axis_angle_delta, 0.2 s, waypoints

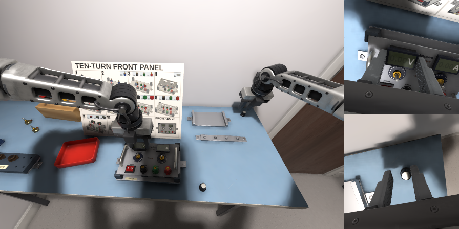R 588 -350 45, 24 -1 -97, -4 -100 0, 30. L 372 118 64, 1 0 -100, -6 -100 0, 48. Base. Head 0 46. Camera 121 0 476, 70 0 -72, 0 -100 0

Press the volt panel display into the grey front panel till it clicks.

right position: 0.0 0.0 0.0
left position: 0.0 -0.2 -0.1; rotation: 0.33 0.80 -0.50 0.2; gripper: 3.8
base: 0.0 0.0 0.0
